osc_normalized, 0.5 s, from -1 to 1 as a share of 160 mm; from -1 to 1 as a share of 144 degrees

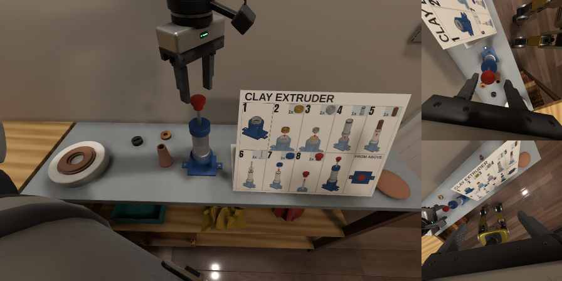R 395 -82 538, 0 0 -100, 0 -100 0, 110. L 387 189 308, 0 0 -100, -96 28 0, 56. Base. Head 24 49. Camera 112 32 504, 60 27 -75, 41 -91 0

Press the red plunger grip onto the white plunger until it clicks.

[0.000, 0.000, 0.000, 0.000, 0.000, 0.000, -1.00, -0.525, -0.235, 0.149, 0.000, -0.001, 0.003, -0.02, 0.000, 0.000, 0.000, 0.000, 0.000]
